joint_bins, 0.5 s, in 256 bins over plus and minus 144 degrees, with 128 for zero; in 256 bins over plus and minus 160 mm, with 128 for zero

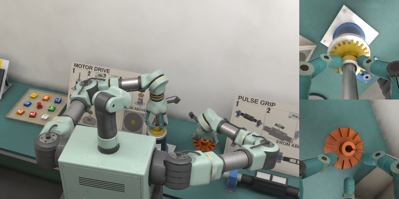R joints 68 55 -81 112 -154 79 -77, 565 -270 890, 53 6 -85, 41 -89 19, 43, tips 0 -30 147, 26 15 146, -26 15 146. L joints 85 3 -80 83 -139 122 -84, 494 -61 978, 0 -1 -100, -52 -86 1, 26, tips 0 21 146, 18 -10 146, -18 -10 146. Torso joints 377. Base. Camera -916 -349 2258, 76 17 -62, 22 -98 -1

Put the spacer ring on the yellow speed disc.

128 128 128 128 128 128 128 77 128 128 128 128 128 128 128 128 128 136 128 129 126 133 132 126 68 128 138 130 139 122 131 117 122 131 128 128 128 128
